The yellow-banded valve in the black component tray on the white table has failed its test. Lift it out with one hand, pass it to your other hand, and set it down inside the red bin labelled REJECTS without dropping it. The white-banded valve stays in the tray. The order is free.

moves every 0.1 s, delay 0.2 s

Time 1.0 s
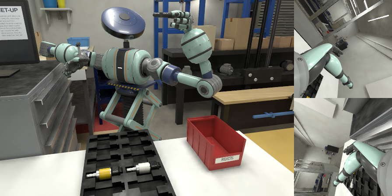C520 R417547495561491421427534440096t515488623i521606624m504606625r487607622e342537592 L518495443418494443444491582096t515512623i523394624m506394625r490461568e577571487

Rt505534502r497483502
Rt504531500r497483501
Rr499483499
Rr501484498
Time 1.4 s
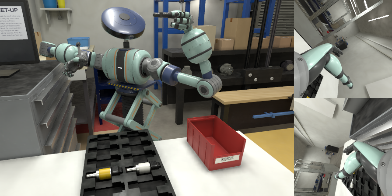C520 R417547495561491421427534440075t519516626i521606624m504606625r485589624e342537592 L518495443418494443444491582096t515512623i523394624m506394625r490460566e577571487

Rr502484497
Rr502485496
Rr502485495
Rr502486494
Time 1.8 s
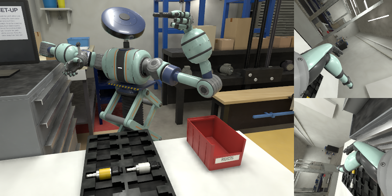C520 R417547495561491421427534440061t521530625i521606624m504606625r486565621e342537592 L518495443418494443444491582096t515512623i523394624m506394625r490460566e577571487

Rr502486493
Rr502487492
Rr501488491
Rr501489491
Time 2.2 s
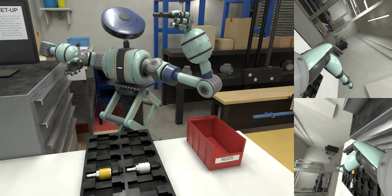C520 R417547495561491421427534440061t521530625i521606624m504606625r489549614e342537592 L518495443418494443444491582096t515512623i523394624m506394625r490460566e577571487

R501499502r501489490
R502499503r502490490
Rr501491489
Rr501494491
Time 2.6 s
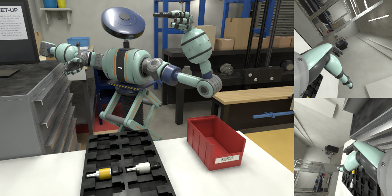C520 R417547495561491421427534440061t521530625i521606624m504606625r490534601e341537592 L518495443418494443444491582096t515512623i523394624m506394625r490460566e577571487

Rr500497493 L502500501
Rr500499494
R502498500500500501500r500500495
R503496498501499504500r500501495 L502498503500502498500
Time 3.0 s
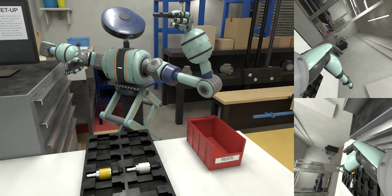C520 R417547495561491421427534440061t521530625i521606624m504606625r491527590e342537592 L518495443418494443444491582096t515512623i523394624m506394625r490460566e576571487

R504494496503497507500r500501495 L504497504499504495500
R506491494505495511500r500501495 L506496506499506492500
R509489492506493515500r500501495 L506496507500508490500
R510489489506492517500r500501495e512474500 L507496508500509489500
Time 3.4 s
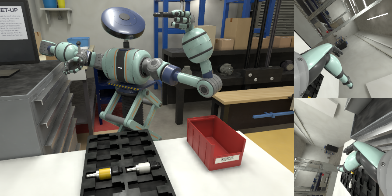C520 R418546493564498423427530439061t521530625i521606624m504606625r491527583e343532593 L519494444415498447447494584096t515512623i523394624m506394625r490460566e577570488

R510491487506492517500r500501496e514473497 L507496508499510489500
R511493485506492516500r500502496e516475492 L507495507499510489500
R511495483505492516500r500502496e517477488 L507495507500509488500
R512498481505492516500r500502496 L506496508500509488500
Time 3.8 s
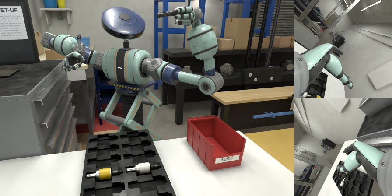C520 R422543488570521432429518432061t521530625i521606624m504606625r491529577e349520593 L521493447410512459459502591096t515512623i523394624m506394625r490460566e580566490

R513500478504491517500r500502497 L506495509499510488500
R513503475503490516500r500501498 L506495508499510488500
R513506472503490516500 L507496507500509488500
R514509470502490516500e529486469 L506496508500509489500
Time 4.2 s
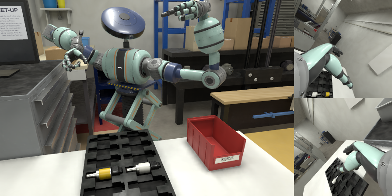C520 R427544479571542443435507424061t521530625i521606624m504606625r491531572e358510587 L523492450408528472473509596096t515512623i523394624m506394625r490460566e586559497

R516511468501489516500e532489466 L506496509499510489500
R516515465500489516500e533494462 L506496508499510489500
R517518462499489515500e531502457 L505495508499509488500
R517521461498489515500e521519452 L504495508499509488500
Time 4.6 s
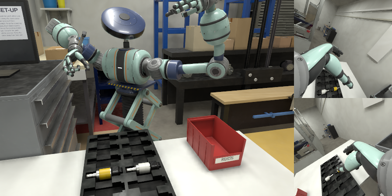C520 R433549466567560456448496415061t521530625i521606624m504606625r491532571e372503575 L525491454412544485490513599096t515512623i523394624m506394625r490460566e592548509

R517525460497489515500e513534449 L504495508499510489500
R517528459496489514500e516539449 L504496508500510489500
R518529458495488514500 L504496508500509488500
R519531459494488514500 L504495509499509488500
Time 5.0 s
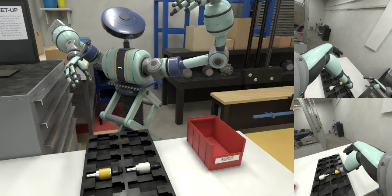C520 R439559448558573465466484407061t521530625i521606624m504606625r491532571e380512557 L527489457419558496506515599096t515512623i523394624m506394625r490460566e593537516

R520531461493489514500e519554455 L504495509499510488500
R519531463492489514500e515566458 L504495508500510488500
R517531466491490513500e516573462 L503496507500509489500
R516530469491490513500e522574468 L503496508499509490500
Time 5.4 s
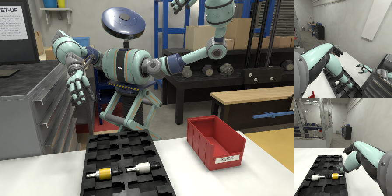C520 R447571430548582469488471405061t521530625i521606624m504606625r491532571e389529540 L529488460431572507523513597096t515512623i523394624m506394625r490460566e590526520

R516528475491490512500e528567474 L503497508499508491500
R514523483492492510500e528551482 L503497506500505493500
R510517490494495508500e524535490 L502498504500503496500
R505507497496498504500 L501499503500502498500
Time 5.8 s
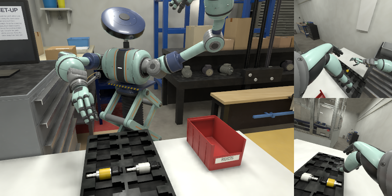C520 R453584416537586466510460409061t521530625i521606624m504606625r491532571e398552530 L530487463443581514536509593096t515512623i523394624m506394625r490460566e586519521

hold
hold
R501499506500500500500
hold
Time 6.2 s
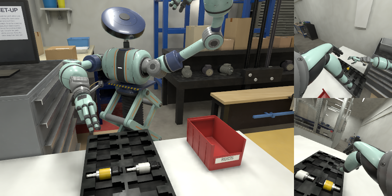C520 R455587413534586463515456411061t521530625i521606624m504606625r491532571e401555529 L531487463446583515538508592096t515512623i523394624m506394625r490460566e585518521

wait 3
R501499505 L502499503
hold
L501499503
hold
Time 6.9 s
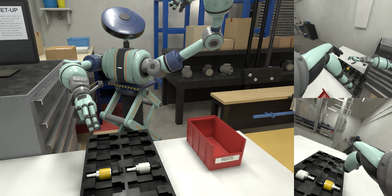C520 R455587413534586463515456411061t521530625i521606624m504606625r491532571e400555529 L531487464446583515538508592096t515512623i523394624m506394625r490460566e586519521

hold
hold
R501501505 L501502502
R501506505e505517498 L501507502e495503496
R501514505e506524498 L501514501e494510496
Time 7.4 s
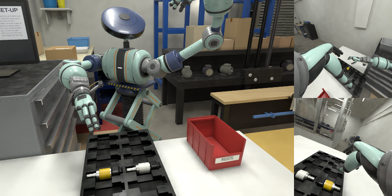C520 R455587413534586463515456411061t521530625i521606624m504606625r491532571e400555529 L531487464446583515538508592096t515512623i523394624m506394625r490460566e586519521

R501521505e506530498 L501521501e495517495
R501524504e505532498 L501526501e498522494
R501524505e505532498 L501525501e498522494
R502521505e505530498 L501522501e496518495
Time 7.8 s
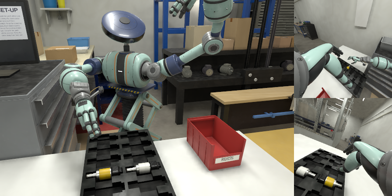C520 R455596413534586463515456411061t521530625i521606624m504606625r491532571e401564529 L531496464446583515538508592096t515512623i523394624m506394625r490460566e586527521

R501518505e505529498 L501519502e495516496
R501518505e505529498 L500519503e495516496
R501519505e505529498 L500519502e495516495
R501518505e505527498 L501519501e495515495
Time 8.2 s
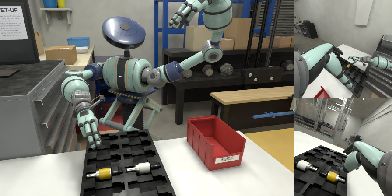C520 R455606414534586463515456411061t521530625i521606624m504606625r491532571e401573529 L531506464446583515538508592096t515512623i523394624m506394625r490460566e587537521

R501518505e505527498 L501519501e495515496
R501518504e505528498 L501519502e495515496
R501519504e505529498 L501519502e495516496
R501516505e505527498 L501516501e493513496
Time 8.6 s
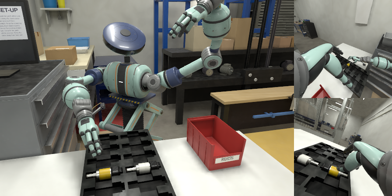C520 R455613413534586463515456411061t521530625i521606624m504606625r491532571e401581529 L531514464446583515538508592096t515512623i523394624m506394625r490460566e586545521

R501508505e505521499 L501509501e492506496
hold
hold
hold
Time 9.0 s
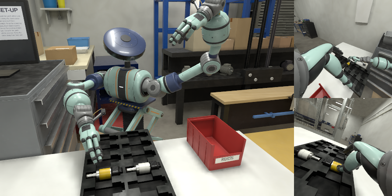C520 R455618413534587463515456411061t521530625i521606624m504606625r491532571e401587529 L531518464446583515538508592096t515512623i523394624m506394625r490460566e585550521

hold
hold
R504506502498501502500
R506512500497501504500 L500500502
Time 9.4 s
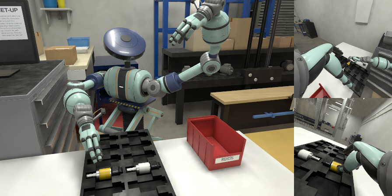C520 R455618413534586463515456411061t521530625i521606624m504606625r491532571e401587529 L531518464446583515538508592096t515512623i523394624m506394625r490460566e586550521

R509519497496501505500
R509522495495502506500e521522495
R509520497495502505500
R506515500
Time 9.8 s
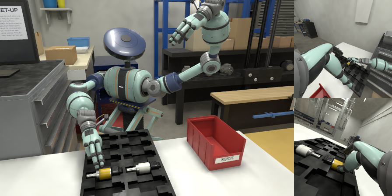C520 R458627410527586457517452414061t521530625i521606624m504606625r491532571e406591527 L531518464446583515538508592096t515512623i523394624m506394625r490460566e585550521

R502510501
R501507503t500501499
R501504504t499500499
Rt499499499
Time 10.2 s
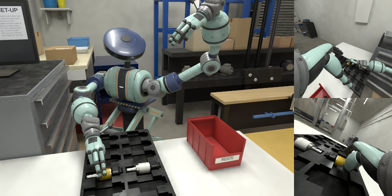C520 R459630408526586456517451415059t521532625i521606624m504606625r491532571e411594527 L531518464446583515538508592096t515512623i523394624m506394625r490460566e585550521

hold
hold
Rt498483501m500492500
Ri501495501m500483501
Ri501483504m499483500
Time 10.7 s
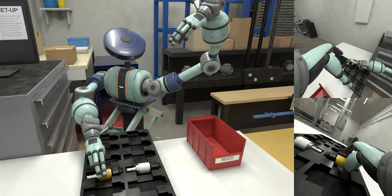C520 R459630408526586456517451415059t521532623i521606624m504606625r491532571e411595527 L531518464446583515538508592096t515512623i523394624m506394625r490460566e585550521

R501502507500500501500t499487502i503483504m498491503
Rt500504502i502483502m499492503
Rt501516500i500483501m500492503
Rt501516499i499483500m500489501
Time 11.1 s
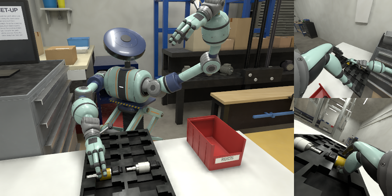C520 R459630407525586455517451415047t521528623i523589628m503589627r491532571e412594527 L531518464446583515538508592096t515512623i523394624m506394625r490460566e585550521

R501502506i499485499m500488500
Rt501511498i498483499m500486499
Ri498484499m500488499
R501503507t501513497
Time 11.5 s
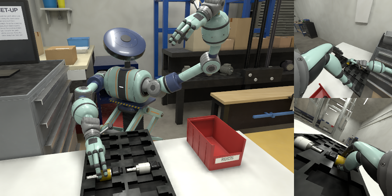C520 R459630407525586455517451415033t521533625i524580629m502582630r491532571e412595527 L531518464446583515538508592096t515512623i523394624m506394625r490460566e585550521

Ri499486498
hold
R501503507t500514496m501490498
R501500507
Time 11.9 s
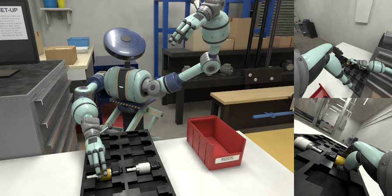C520 R459630407525586455517450415032t521533626i523579629m502580630r491532571e411594527 L531518464446583515538508592096t515512623i523394624m506394625r490460566e585550521

R501497507
R501494508
R501491508
R500488508
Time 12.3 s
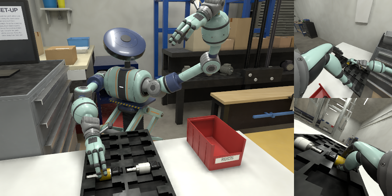C520 R459629408525586456517451414032t522531626i523578628m502578630r491532571e411593527 L531518464446583515538508592096t515512623i523394624m506394625r490460566e585550521

R501487508
R500488507
R501489507
hold
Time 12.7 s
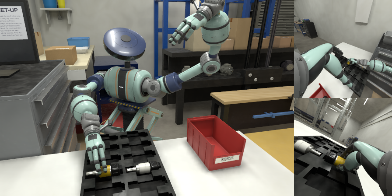C520 R459625408525586456517451415032t522530626i523577628m502578629r491532571e410591527 L531518464446583515538508592096t515512623i523394624m506394625r490460566e585550521

hold
hold
R501492506 L499505500500497500500t500498501i500502501m500502500
R502485507 L497512498499494500500i500503501m500501500
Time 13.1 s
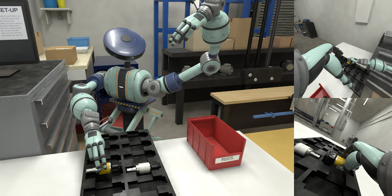C520 R459624408525586456517451415032t522530626i523577628m502578629r491532571e409590527 L531518464446583515538508592096t515512623i523394624m506394625r490460566e585550521

R506476511498500501500 L496519496499492501500t500493502i500506502m500504501r500500499
R511471515498499502500 L495524494499490501500t500499500i501501500m500502500r501500500
R518469521497498504500e493489503 L493528493500488501500
R524467527496498505500e492489503 L491531492500487501500i500498499
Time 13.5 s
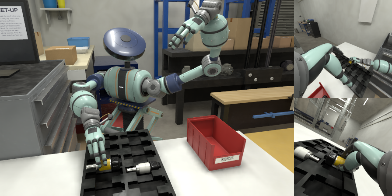C520 R461615410524586454518450415032t522530626i523577628m502578629r491532571e408584528 L529526461444583508527509596094t515507624i523399626m506397626r490460566e590557520

R527466529495497506500e495485503 L491533491499486500500t500501500
R528466528495497506500 L491534491499485500500r499500500
R528466528495497506500 L491534492499485501500
R528468529496497506500 L491534492499486501500
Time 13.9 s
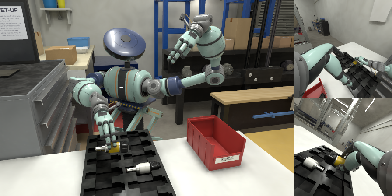C520 R471600420519584449526446420032t522530626i523577628m502578629r491532571e405575530 L524540456443582495506510599096t515510624i523401626m506397625r490460566e593569517

R528467529496496506500 L492535492500486500500
R527468528496496505500 L492535492500486500500e497518487
R527468527496497505500e510477507 L492534492499486500500e502507501
R527468527496497506500e512475508 L492532493499487500500e503499509
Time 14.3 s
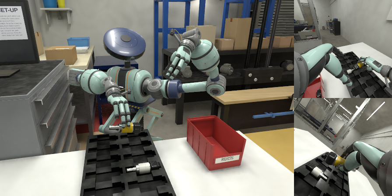C520 R481588430514582445533444424032t522530626i523577628m502578629r491532571e406565533 L520552452444582484488511599095t515509624i523401626m506397625r490460566e593581510

R523471525496497505500 L495528495499488500500e501499502
R518478520497497504500 L495524495499490500500e497501493
R511486512498498503500 L495518495500493500500e495501489
R507491508 L497512497500495500500
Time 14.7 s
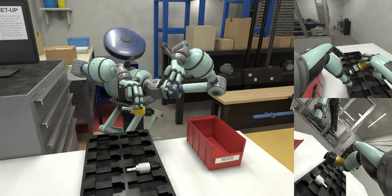C520 R492576440511580441541442429032t522530626i523577628m502577629r491532571e411555536 L517565448448581473470512594095t515509624i523401626m506397625r490460566e595580516

R504495505
R502497503
hold
hold
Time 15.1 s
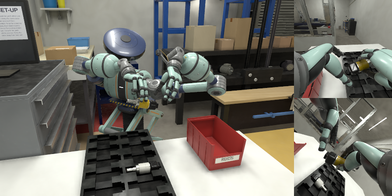C520 R494573442510579440543442430032t522530626i523577628m502577629r491532571e412553537 L515569447450581470464512592095t515509624i523401626m506397625r490460566e595579516

hold
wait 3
R500499502
hold
R500499502
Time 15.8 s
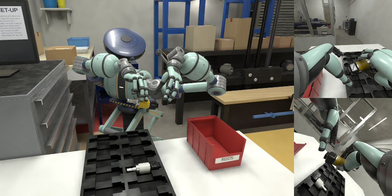C520 R494573442510580440543442430032t522530626i523577628m502577629r491532571e412553537 L515569447450581470464512592095t515509624i523401626m506397625r490460566e595580515

hold
L499502500t500496500i501498499m500503500
L493505499500501500500t500492501i501501499m500507500
L489509498499502500500t500490500i500504499m500510500
L488511497499502500500t500489500i500504498m500511500
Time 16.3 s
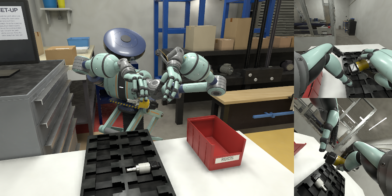C520 R494573442510579440543442430032t522530626i523577628m502577629r491532571e412553537 L514570446450581470464512593088t515505624i524404627m506400625r490460566e594580513

L488512496t500490500m500511500
L489511496500501499500t500490500i500504499m500511500
L492510497t500489500i500507500m501511500
L496508498t500490500i500510500m501511500
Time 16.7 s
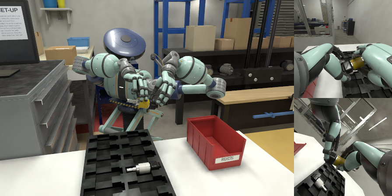C520 R494573442510579440543442430032t522530626i523577628m502577629r491532571e412553537 L507574444450581471466513593066t515492625i523409625m506414625r490460566e592582507

L500505501t500490500i500511500m500511500
L502503502t500491500i500511500m500510500
Lt500491500i500511500m500510500
Lt500503500i500511500m500500499
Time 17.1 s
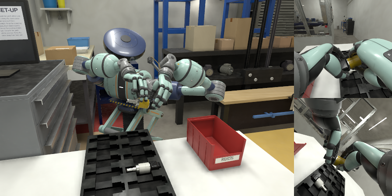C520 R494573442510579440543442430032t522530626i523577628m502577629r491532571e412553537 L505577443450581471466513593041t515481625i523422625m506427626r490460566e591583505

Li500511500m500499499
R500499502499500500500 Lt500492498i500502499m500506498
Lt502473494i499507498m499513497r500500498
Lt503461487i498513496m499518494r500500497
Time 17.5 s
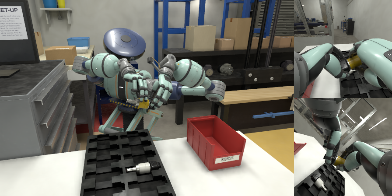C520 R494573442510579440543442431032t522530627i523576628m502577629r491532571e412553537 L506577443450581471466513593038t515482625i524430626m507429625r490460566e591583505

Lt504458484i498518495m499520492
Rt496483499i500512500m499515501 Lm499521491r500500497
R501499502t495473499i500508500m500517501 Li498519494r500500497
Rt495468498i499511500m500517501 Lm499522491
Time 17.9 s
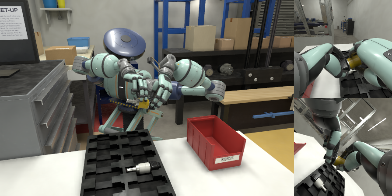C520 R494573442510579440543442431035t522529626i523578629m502579630r491532571e412553537 L505577443450581471466513593034t515478624i524429625m506429625r490460563e591583505

Rt495474497i499511499m501515499 Lr500499497
Rt497489498i499513498m501510497
Rt498500499i500515496m501507496
Rt499505500i500512496m501506496 Lr500499497
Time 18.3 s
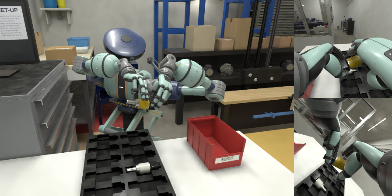C520 R494573442510579440543442431088t515495624i522594628m503601629r491532571e412553537 L505577443450581471466513593034t515478624i523429625m506429625r490459559e591583505

Rm501504498
hold
hold
R500493506t500501500m500500499 L510502502500499499500
R498485511 L519504501500496497500
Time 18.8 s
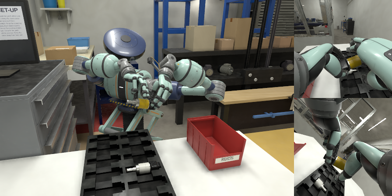C520 R494573442510579440543442431089t514500624i522602626m504606626r491532571e412553537 L505577443450581471466513593034t515478624i523429625m506429625r490458556e591583505

R490475515i500504499 L531506502500493494500
R480471513e483483513 L541508502501490492500
R469480504e478486513 L547511501502488490500
R463491496 L550512501503488489500
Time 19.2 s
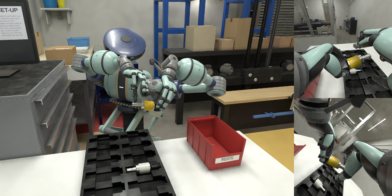C520 R490564447510579439543442431090t514501624i522605625m504606625r491532571e408547542 L517580443460585467459515590034t515478624i523429625m506429625r490458556e596577518

R471500493 L550512500503488489500
R482501495 L551512499502487489500
R493500499 L551513500502487489500
L552512501502487489500
